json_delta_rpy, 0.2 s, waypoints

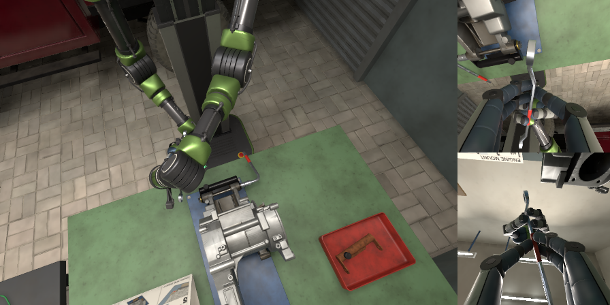R 451 -195 1011, 80 -3 59, 12 99 -12, 0, tips 0 -8 143, 12 8 144, -12 8 145. L 497 -211 1007, -25 9 -96, -29 -96 -1, 0, tips 0 7 143, 12 -8 145, -12 -10 144. Base. Camera 784 -101 1682, -43 10 -90, 32 95 -5

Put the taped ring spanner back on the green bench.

{"right": {"position": {"x": -1.2, "y": 2.7, "z": 8.4}, "rotation": {"roll": 0.0, "pitch": -1.7, "yaw": -1.0}, "thumb": {"thumb_x": 0.0, "thumb_y": 9.4, "thumb_z": -5.0}, "index": {"index_x": 0.0, "index_y": -6.2, "index_z": -2.4}, "middle": {"middle_x": 0.0, "middle_y": -8.4, "middle_z": -4.2}}, "left": {"position": {"x": -3.7, "y": 3.4, "z": 1.3}, "rotation": {"roll": 1.3, "pitch": 3.5, "yaw": 0.0}, "thumb": {"thumb_x": 0.0, "thumb_y": -18.3, "thumb_z": -9.5}, "index": {"index_x": 0.0, "index_y": 16.1, "index_z": -8.1}, "middle": {"middle_x": 0.0, "middle_y": 21.2, "middle_z": -11.7}}, "base": {"forward": 0.1, "left": 0.0, "turn_left": 0.0}}
